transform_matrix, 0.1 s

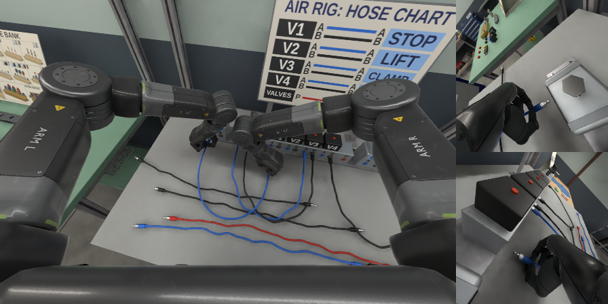R 399 -152 855, 0 0 -100, -26 -97 0, 0, tips 18 37 105, 20 54 106, 7 43 72, -10 40 64, -21 39 58. L 466 79 894, -7 -17 -98, -17 -97 18, 0, tips 18 -39 106, 19 -54 107, 7 -45 62, -10 -42 56, -22 -42 51. Base. Head 0 54. Camera 71 0 1426, 58 0 -82, 0 -100 0
right matrix: 0.966 -0.259 -0.002 0.399 -0.259 -0.966 0.001 -0.152 -0.003 0.000 -1.000 0.855; gripper: 0.000; thumb: 0.018 0.037 0.105; index: 0.020 0.054 0.106; middle: 0.007 0.043 0.072; ring: -0.010 0.040 0.064; little: -0.021 0.039 0.058
left matrix: 0.983 -0.168 -0.072 0.466 -0.178 -0.969 -0.170 0.079 -0.041 0.180 -0.983 0.894; gripper: 0.000; thumb: 0.018 -0.039 0.106; index: 0.019 -0.054 0.107; middle: 0.007 -0.045 0.062; ring: -0.010 -0.042 0.056; little: -0.022 -0.042 0.051
base: 0.000 0.000 0.000
head: -0.001 0.944

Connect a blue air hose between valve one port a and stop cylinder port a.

right matrix: 0.966 -0.260 -0.003 0.399 -0.260 -0.966 0.002 -0.151 -0.004 -0.001 -1.000 0.860; thumb: 0.021 0.059 0.091; index: 0.024 0.034 0.092; middle: 0.007 0.043 0.069; ring: -0.010 0.040 0.061; little: -0.020 0.039 0.056
left matrix: 0.984 -0.167 -0.070 0.466 -0.176 -0.970 -0.169 0.079 -0.040 0.179 -0.983 0.894; thumb: 0.021 -0.061 0.090; index: 0.024 -0.033 0.092; middle: 0.007 -0.045 0.063; ring: -0.011 -0.042 0.057; little: -0.021 -0.041 0.051
head: -0.003 0.943
